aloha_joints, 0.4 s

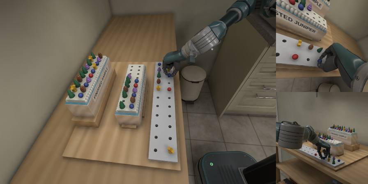R joints 100 93 -114 130 -140 67 -101, 435 -372 49, 6 -3 -100, 88 -47 6, 5, tips 15 31 124, 16 58 126, 7 43 69, -10 40 61, -21 39 56. Torso joints 667. Camera 549 145 518, 7 -66 -75, -100 1 -10
[1.739, 1.615, -1.983, 2.266, -2.442, 1.164, -1.769, 0.06, 0.015, 0.031, 0.124, 0.016, 0.058, 0.126, 0.007, 0.043, 0.069, -0.010, 0.040, 0.061, -0.021, 0.039, 0.056, 0.667]

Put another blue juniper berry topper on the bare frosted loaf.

[1.750, 1.620, -1.964, 2.272, -2.418, 1.181, -1.787, 0.00, 0.016, 0.036, 0.123, 0.017, 0.053, 0.124, 0.007, 0.045, 0.067, -0.011, 0.041, 0.059, -0.021, 0.040, 0.054, 0.667]
